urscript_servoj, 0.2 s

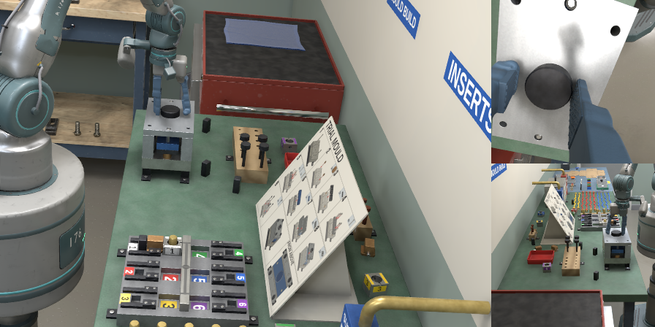R joints -64 25 117 0 38 -37, 233 423 155, 0 0 -100, -98 -20 0, 59. Torso joints 276. Base. Camera 658 -1260 967, -10 87 -48, 98 17 11
servoj([-1.1242, 0.4293, 2.0458, 0.0020, 0.6696, -0.6531])
rq_move(87)
set_torso([0.276])
set_base([0.000, 0.000, 0.0000])

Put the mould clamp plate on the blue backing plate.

servoj([-1.1163, 0.4016, 2.0254, 0.0022, 0.7178, -0.6742])
set_base([0.000, 0.000, -0.0001])
